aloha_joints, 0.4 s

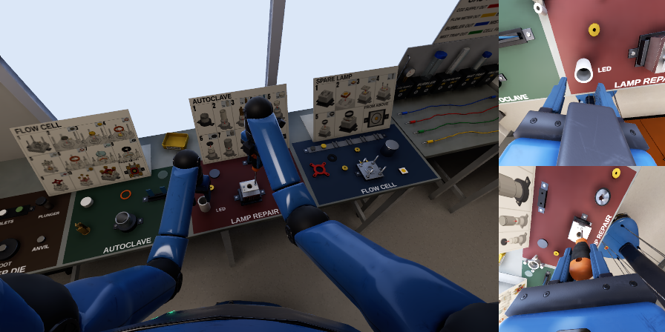R joints -24 36 75 0 -112 -114, 586 8 248, 0 0 -100, -67 -75 0, 32. L joints -1 11 90 0 -101 -3, 507 211 112, 0 0 -100, -5 -100 0, 56. Torso joints 845. Base. Camera 102 4 910, 57 3 -82, 6 -100 0
[-0.010, 0.197, 1.570, 0.000, -1.763, -0.044, 0.60, -0.416, 0.633, 1.317, 0.003, -1.950, -1.996, 0.34, 0.845, 0.000, 0.000, 0.000]

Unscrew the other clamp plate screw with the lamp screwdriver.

[-0.010, 0.196, 1.570, 0.000, -1.763, -0.044, 0.60, -0.416, 0.638, 1.309, 0.001, -1.944, -1.112, 0.00, 0.845, 0.000, 0.000, 0.000]
